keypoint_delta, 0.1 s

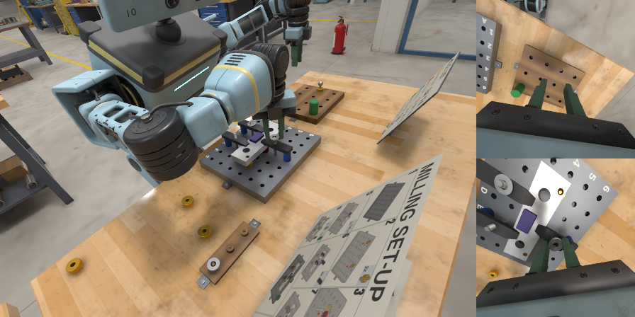R 43 404 548, 1 100 0, 100 -1 6, 27. L 170 340 906, -1 100 1, 49 0 87, 34. Base. Camera 508, -10 65 75, 99 15 0

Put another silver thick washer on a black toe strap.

R500508500511499501489499499 L500500500 B500500500
